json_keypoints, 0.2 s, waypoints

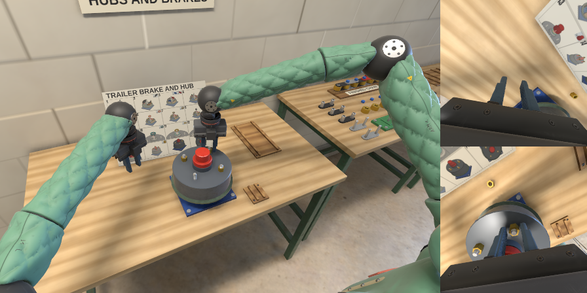R 731 195 149, 1 0 -100, -26 -97 -1, 29. L 762 466 122, 0 0 -100, 53 -85 0, 29. Base. Camera 99 456 757, 68 -33 -66, -39 -92 6
{"right": {"points": [730.4, 194.8, 269.1, 737.5, 218.9, 149.2, 724.8, 171.5, 149.0]}, "left": {"points": [761.7, 466.6, 241.7, 774.6, 445.4, 121.7, 748.5, 487.1, 121.6]}, "base": [0.0, 0.0, 0.000]}

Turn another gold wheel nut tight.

{"right": {"points": [729.1, 194.3, 268.5, 723.8, 218.7, 148.6, 737.0, 171.5, 148.4]}, "left": {"points": [761.4, 467.0, 241.6, 774.3, 445.8, 121.6, 748.2, 487.5, 121.5]}, "base": [0.1, 0.0, 0.000]}
